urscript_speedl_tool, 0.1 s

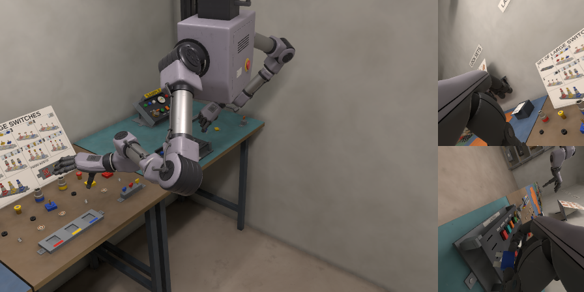R -66 879 1717, -45 88 15, -44 -7 -89, 14, tips 15 26 108, 22 65 109, 5 45 63, -12 43 56, -28 40 51. L -482 754 1115, -64 77 1, 77 64 -1, 96, tips 15 12 123, 26 -105 124, 5 -106 125, -16 -106 122, -40 -102 103. Base. Camera 981, 1 49 87, 100 -1 0

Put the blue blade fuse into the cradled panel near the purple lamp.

speedl(in_tool([-0.027, 0.065, 0.044, 0.07, -0.70, 0.30]), a=5) # right
rq_move(255) # right
set_thumb([0.000, 0.000, 0.000]) # right
set_index([0.000, 0.000, 0.000]) # right
set_middle([0.000, 0.000, 0.000]) # right
set_ring([0.000, 0.000, 0.000]) # right
set_little([0.000, 0.000, 0.000]) # right
speedl(in_tool([0.000, 0.000, 0.000, 0.00, 0.00, 0.00]), a=5) # left
rq_move(0) # left
set_thumb([0.000, 0.000, 0.000]) # left
set_index([0.000, 0.000, 0.000]) # left
set_middle([0.000, 0.000, 0.000]) # left
set_ring([0.000, 0.000, 0.000]) # left
set_little([0.000, 0.000, 0.000]) # left
set_base([0.000, 0.000, 0.00])
